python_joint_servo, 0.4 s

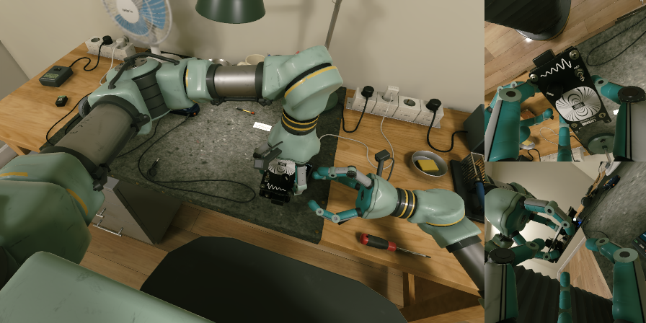R joints 29 35 -42 94 -66 67 -104, 437 -31 156, -6 100 0, 0 0 -100, 72, tips 0 -44 146, 38 22 146, -38 22 147. L joints 77 20 -76 110 -145 128 135, 432 41 167, -1 0 -100, -6 100 0, 66, tips 0 50 147, 31 -20 146, -31 -20 146. Torso joints 362. Camera 97 24 627, 58 21 -79, 33 -94 0
right.servo_j([0.501, 0.616, -0.735, 1.636, -1.158, 1.178, -1.820])
right.gripper.move(0.072)
right.move_thumb(0.000, -0.044, 0.146)
right.move_index(0.038, 0.022, 0.146)
right.move_middle(-0.038, 0.022, 0.147)
left.servo_j([1.341, 0.347, -1.335, 1.913, -2.523, 2.237, 2.351])
left.gripper.move(0.066)
left.move_thumb(0.000, 0.050, 0.147)
left.move_index(0.031, -0.020, 0.146)
left.move_middle(-0.031, -0.020, 0.146)
torso.move(0.362)

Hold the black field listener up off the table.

right.servo_j([0.529, 0.512, -0.801, 1.660, -1.231, 1.050, -1.703])
right.move_thumb(0.000, -0.044, 0.147)
right.move_index(0.038, 0.022, 0.147)
left.servo_j([1.335, 0.349, -1.323, 1.901, -2.514, 2.232, 2.349])
left.gripper.move(0.064)
left.move_thumb(0.000, 0.047, 0.146)
left.move_index(0.031, -0.019, 0.146)
left.move_middle(-0.031, -0.018, 0.146)
